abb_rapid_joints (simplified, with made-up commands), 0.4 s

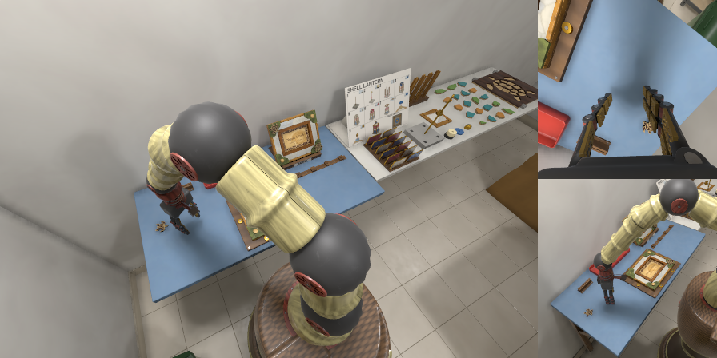R joints -24 14 37 92 -1 36 -4, 523 215 82, -1 -1 -100, -47 88 -1, 63. Torso joints 268. Base. Camera 39 156 899, 50 -30 -81, -52 -86 0
MoveAbsJ [-23.7,14.4,37.5,91.9,-0.7,36.5,-4.0], v10, fine, tool0;
g_MoveTo 62.8;
Set_torso [267.5];
Set_base [0.0,0.0,0.0];

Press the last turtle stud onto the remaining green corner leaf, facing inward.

MoveAbsJ [-28.5,27.1,32.0,77.1,0.4,43.6,38.9], v300, fine, tool0;
Set_base [0.0,0.1,0.0];
